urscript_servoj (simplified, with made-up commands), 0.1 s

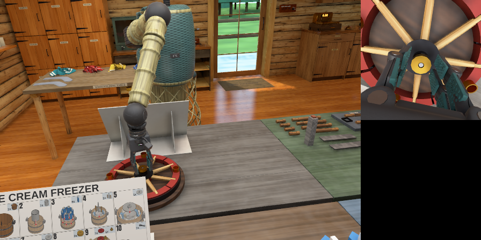R joints 109 -10 -26 74 41 -46 142, 891 -313 89, 0 0 -100, 11 -99 0, 46. Torso joints 745. Base. Camera 1771 -343 696, -88 20 -43, 24 97 -5
servoj([1.9069, -0.1756, -0.4585, 1.2848, 0.7146, -0.8028, 2.4864])
rq_move(150)
set_torso([0.745])
set_base([0.000, 0.000, 0.0000])

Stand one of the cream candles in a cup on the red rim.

servoj([1.9451, -0.1818, -0.4585, 1.3132, 0.7082, -0.8148, 2.4746])
set_base([0.000, 0.000, -0.0001])
